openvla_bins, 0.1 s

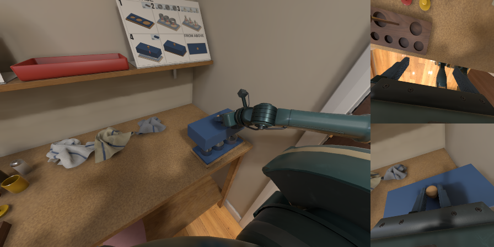R 157 -26 567, -38 -1 92, 89 -26 37, 27. L -460 183 194, 0 81 58, 85 -30 43, 110. Base. Head -32 36. Camera 520, 0 -81 -58

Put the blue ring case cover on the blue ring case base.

131 132 125 128 128 128 47 128 128 128 128 128 128 255 128 128 128 128 128
